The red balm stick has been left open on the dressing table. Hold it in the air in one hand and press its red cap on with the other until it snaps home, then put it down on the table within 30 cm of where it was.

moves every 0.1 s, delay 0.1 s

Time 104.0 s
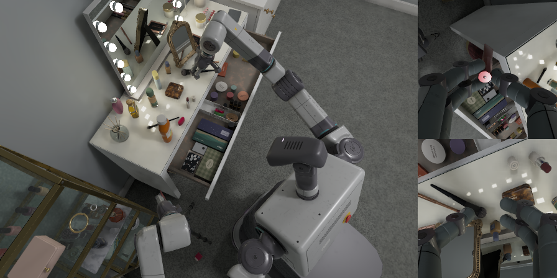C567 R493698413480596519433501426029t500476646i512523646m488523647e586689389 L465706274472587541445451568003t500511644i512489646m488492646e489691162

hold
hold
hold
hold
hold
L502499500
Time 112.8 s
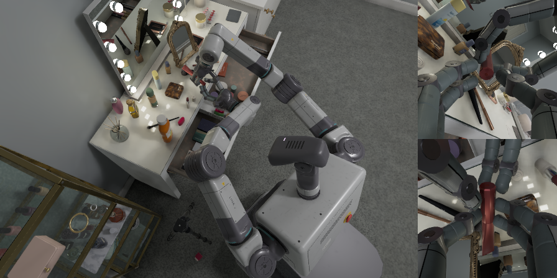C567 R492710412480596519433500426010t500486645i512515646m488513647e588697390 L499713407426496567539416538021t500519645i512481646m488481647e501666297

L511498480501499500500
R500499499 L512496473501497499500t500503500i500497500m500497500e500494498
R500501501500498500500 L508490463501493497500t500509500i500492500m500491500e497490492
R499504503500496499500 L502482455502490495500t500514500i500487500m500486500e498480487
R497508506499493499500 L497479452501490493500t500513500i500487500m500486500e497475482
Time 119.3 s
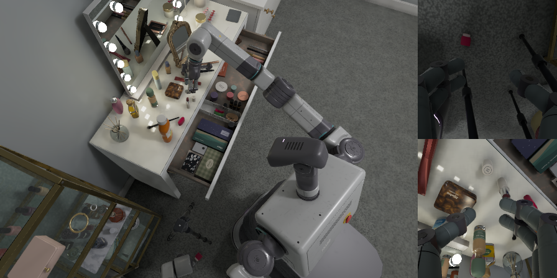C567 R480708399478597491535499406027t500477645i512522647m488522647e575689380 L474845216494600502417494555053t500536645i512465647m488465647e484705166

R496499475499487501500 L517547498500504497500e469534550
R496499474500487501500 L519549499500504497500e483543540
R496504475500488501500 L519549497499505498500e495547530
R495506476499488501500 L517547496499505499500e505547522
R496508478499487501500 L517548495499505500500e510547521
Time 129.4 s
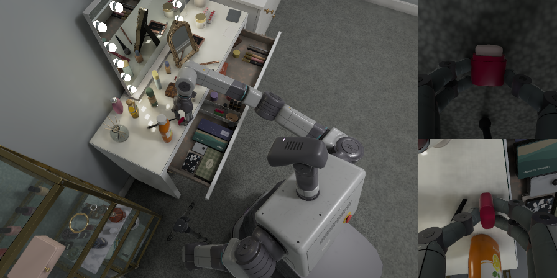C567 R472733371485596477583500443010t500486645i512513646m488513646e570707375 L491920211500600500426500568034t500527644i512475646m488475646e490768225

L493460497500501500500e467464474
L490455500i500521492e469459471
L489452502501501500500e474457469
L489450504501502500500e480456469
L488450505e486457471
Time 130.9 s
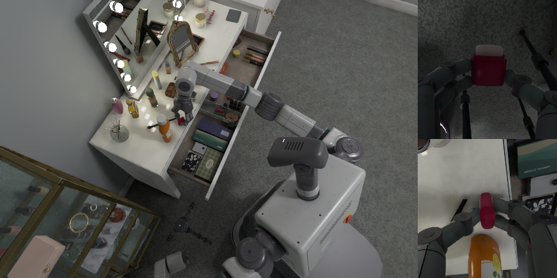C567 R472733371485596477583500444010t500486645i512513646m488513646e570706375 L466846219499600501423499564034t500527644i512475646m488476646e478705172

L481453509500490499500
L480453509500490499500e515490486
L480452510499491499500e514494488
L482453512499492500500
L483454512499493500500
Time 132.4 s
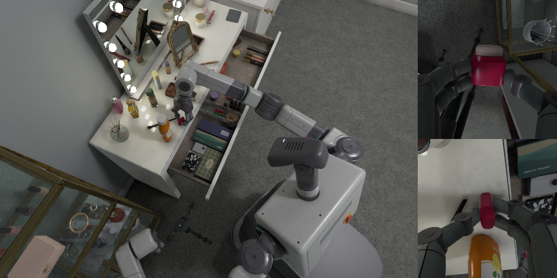C567 R472733371485596477583500443010t500486645i512513646m488513646e570706375 L442769242490599501419491558034t500527644i512475646m488476646e493694159

L500449513504508506500
L502449513506508506500
L504450512507507506500
L507449513507506506500e499506499
L510451514507506506500
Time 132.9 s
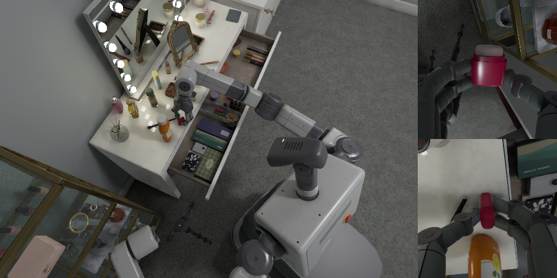C567 R472733371485596477583500443010t500486645i512513646m488513646e570707375 L442742250479597512431477569034t500527644i512475646m488476646e495695158

L515454516508507505500
L520456518508508504500
L523459521507509504500
L526464524506510504500
L529468527505510504500
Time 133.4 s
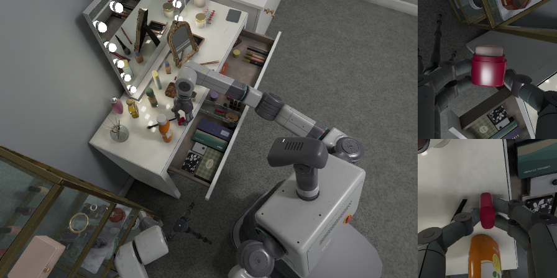C567 R472733371485596477583500443010t500486645i512513646m488513646e570707375 L450717260473592529444461573034t500527644i512475646m488476646e494696159

L531471529504510504500
L530476529503510504500
L527480528503509504500
L523484525502508504500
L518488519501506504500
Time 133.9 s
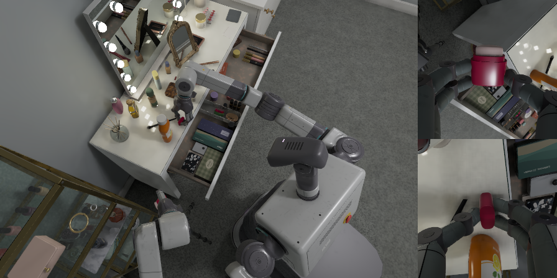C567 R472733371485596477583500443010t500486645i512513646m488513646e570707375 L466703275473587541462451579034t500527644i512475646m488476646e482695168

L510493510
hold
hold
hold
hold
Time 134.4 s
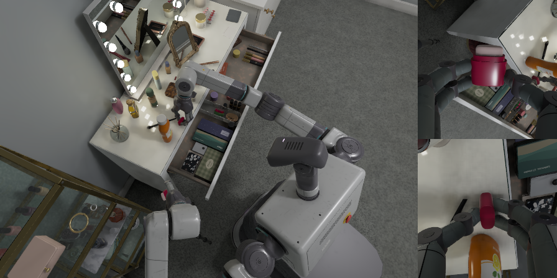C567 R472733371485596477583500444010t500486645i512513646m488513646e570707375 L470701281472586543468450580034t500527644i512475646m488476646e477694173

hold
L501499501
hold
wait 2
R502494500 L508495508500502502500
R502490500 L514492519500504505500
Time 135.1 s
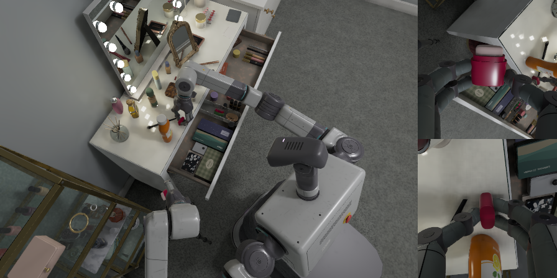C567 R472733371485596477582500443010t500486645i512513646m488513646e570707375 L470701281472586543468450580034t500527644i512475646m488476646e477694173

R502484500501499502500 L518491532500504510500e471491540
R501479501502497503500 L520492541499504513500e467486554
R501472503503496505500 L517494543498503516500
R501470504504496505500 L512498544498501518500
R501467505504496506500 L508499542499500518500
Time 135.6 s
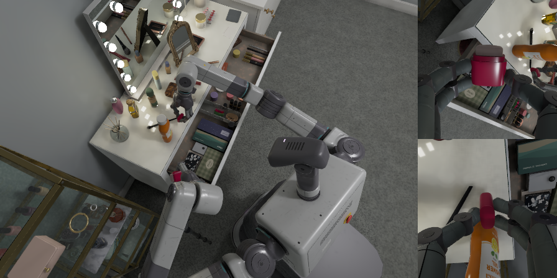C567 R471724371481596479584505447010t500486645i512513646m488513646e570702375 L478698299459580544484446583034t500527644i512475646m488476646e463688197

R501467505504496506500 L505500540499500518500
R501469506504496506500 L504503539498500518500
R500468506504496506500 L503504539498500518500e500483549
R500469507503497506500 L503503540498500518500e505472542
R500469507503496506500 L502502540498501518500e509471540
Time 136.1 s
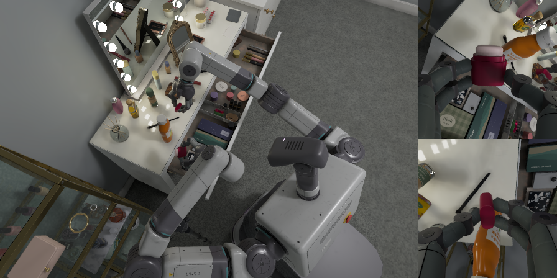C567 R470707375472595485587518454010t500486645i512513646m488513646e571693376 L480699321434563541502447585034t500527644i512475646m488476646e458680228

R501467507504496506500 L503502541498502518500e510478542
R501470506504496505500 L503503540498503517500e511487541
R500473505504497505500 L503504540498503517500e515485541
R500477504503497505500 L503504540497503518500e519483541
R501482504502498503500 L503504537497503518500e520485537
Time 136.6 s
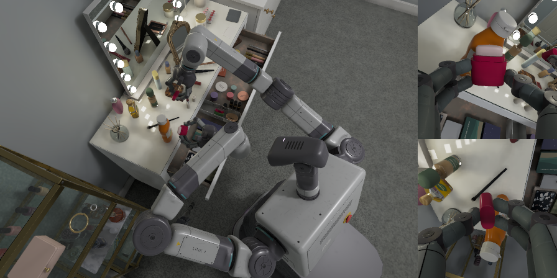C567 R470691379464593489588530462010t500486645i512513646m488513646e572684376 L480701344418539541522455586034t500527644i512475646m488476646e465667251

R502486502502499502500 L503504535497503518500e524483536
R502493500 L503505531497502517500e524490536
R501496500500500501500 L503505528498500517500e526492536
R501499499 L502508525498499518500e530492537
L501507522498499517500e532492534
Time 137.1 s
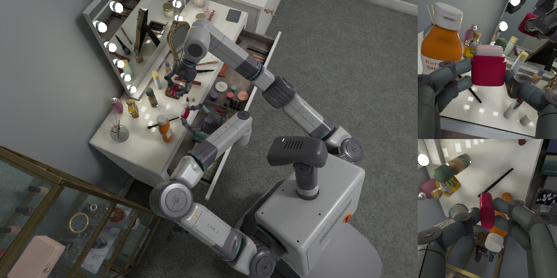C567 R469686381461591491587534465010t500486645i512513646m488513646e572681375 L481704363410512542537470588034t500527644i512475646m488476646e479658271

Rt500525487m500477489 L500507518497498517500e533497534
L499508516498496518500e530505533
L497508515498496517500e529510532
L494507514498496517500e529511529
L487501513499495516500e522514524
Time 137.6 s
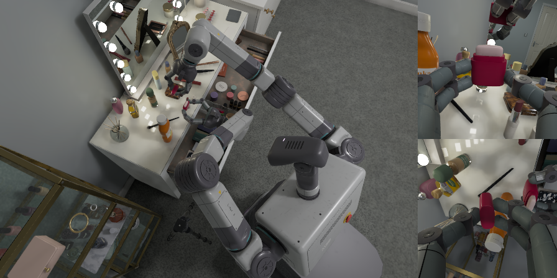C567 R469686381461591490587534465010t500486645i512513646m488513646e572681375 L480708374409483538540487591034t500527644i512475646m488476646e497657289

L480496514500495514500
L475491513500497509500
L473488510
L478487506
L486489503
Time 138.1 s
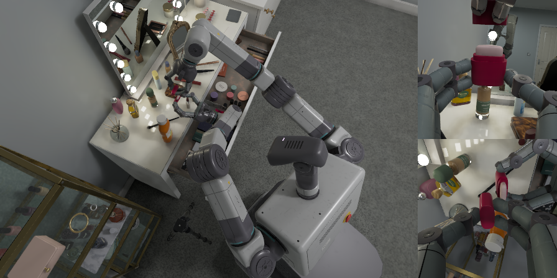C567 R469686381461591490587534465010t500486645i512513646m488513646e572681375 L469706381412464532535496594034t500527644i512475646m488476646e503661295

L493494501
hold
hold
L501498499
hold
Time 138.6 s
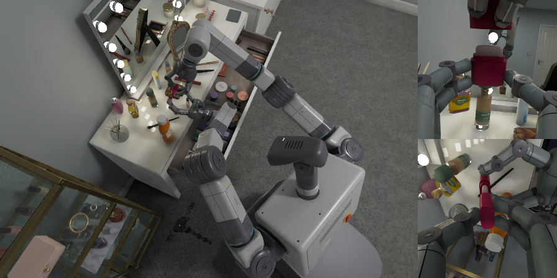C567 R469686381461591490587534465010t500486645i512513646m488513646e572681375 L465704383412465532535496593034t500527644i512475646m488476646e501660294

hold
L501498498
R500499498
L500498498
R501498498
Lt500473490i500522492m500523493
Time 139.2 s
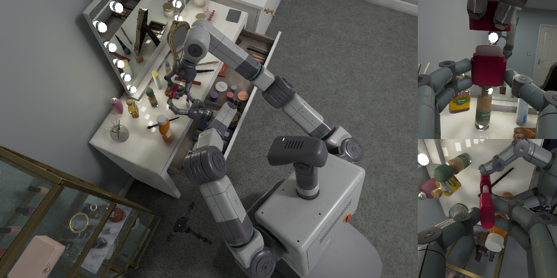C567 R469686380461591490587534465010t500486645i512513646m488513646e572681375 L465703382412465532536496593034t500527644i512475646m488476646e501660294

hold
R501500499500499499500
R499503499500499498500
R498504499500499497500
R499504500499499498500
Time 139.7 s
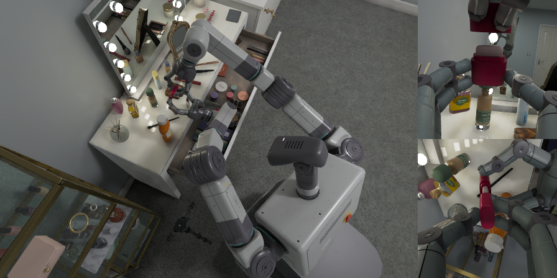C567 R469686380462592490588532465010t500486645i512513646m488513646e571680374 L465703382412465532536496593034t500527645i512476646m488476646e501660294

R500504500499499499500
R499506500
R498506500
R498506500
R499506500
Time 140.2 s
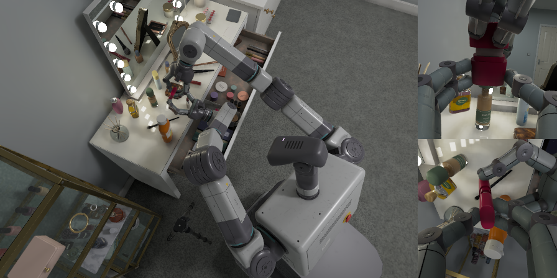C567 R468690381465593488589530466010t500486645i512513646m488513646e570680372 L465703382412465532536496593034t500527645i512476646m488476646e501660294

R499506500
R500505500 L501497499
R500504500 L502495498
R500504500 L502493498
R499506500 L502491498
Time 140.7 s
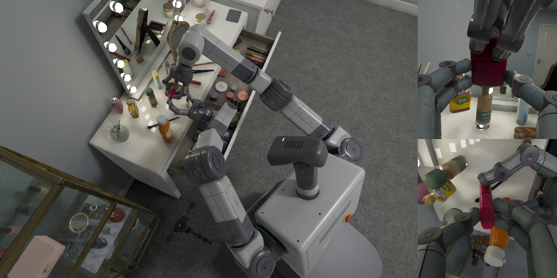C567 R466693382464593488589530466010t500486645i512513646m488513646e570682373 L465704382412465532536496593034t500527645i512476646m488476646e501660294

R499508501 L503491498
R499510501 L503490498
R498510501t500527485m500479490 L503489499t500472489i500520494m500523492
L503489499
hold
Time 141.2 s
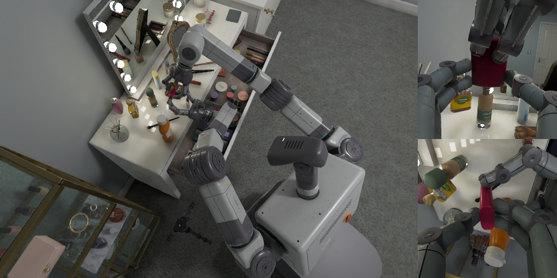C567 R466693382464592488589530466010t500486644i512513646m488513646e570682373 L465703382412466532535497593034t500527645i512476646m488476646e501659293

R499510501
hold
R499508501 L503491499
R500505500 L502493499
R501502499 L501496499
R502500499 L500498500
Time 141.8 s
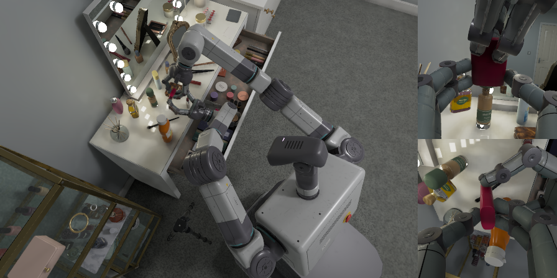C567 R466693382464593488589530466010t500486644i512513646m488514646e570682373 L465703382412466532535496593034t500527645i512475646m488476646e501659293

R502497498 L500499500
R503495498
hold
R503495498
hold
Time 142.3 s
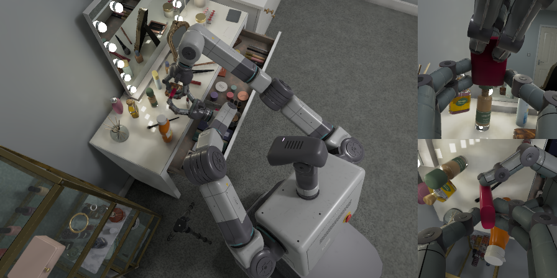C567 R467692382464593488589530466010t500486644i512513646m488514646e570681373 L465703382412464532536496593034t500527645i512475646m488476646e501660294

hold
R501499498
R501501499 Lt500479492i500516495m500518494
R501501499 Lt500493498i500505499m500506499
Lt500501500i500499500m500499500
Lt500501500m500499500
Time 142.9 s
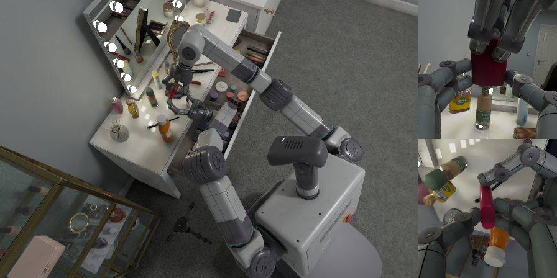C567 R467693382464593488589530466010t500486644i512514646m488514646e570682373 L465703382412465532536496593035t500528645i512475646m488476647e501660294

Lt500501500i500498500m500498500
Lt500502500i500498500m500498500
Lt500505500i500493500m500493500
Lt500510500i500491500m500490500
Lt500507501m500492500
Lt500503501
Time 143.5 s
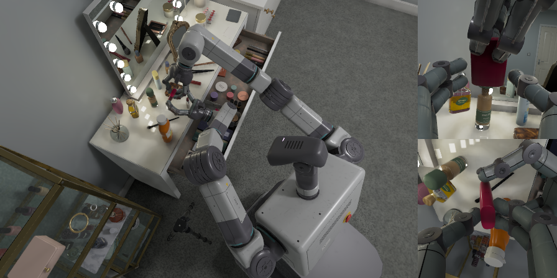C567 R467693382464593488589530466010t500486644i512514646m488514646e570682373 L465703382412465532536496593052t500536645i512467646m488467647e501660294

L502499499t500501500i500497500m500497500
L507501497t500502500i500496500m500497500
L515503494m500497500
L523504490
L527504487499501498500
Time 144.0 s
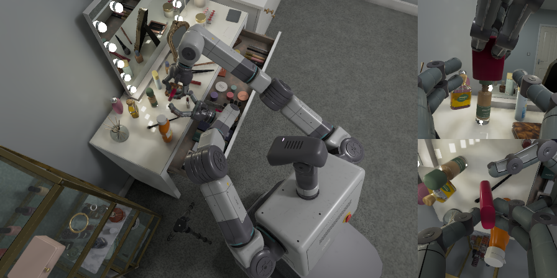C567 R466693382464593488589530466010t500486644i512514646m488514646e570682373 L469705381412465532536496593060t500539645i512461646m488462647e502660294

R501501499500503499500 L528502481499503492500
R501503499499505499500 L526499476500504487500
R501506499498508499500 L519495474500504484500
R501510502497512498500 L513495474499504483500
R500512502496514498500 L509493473500504483500
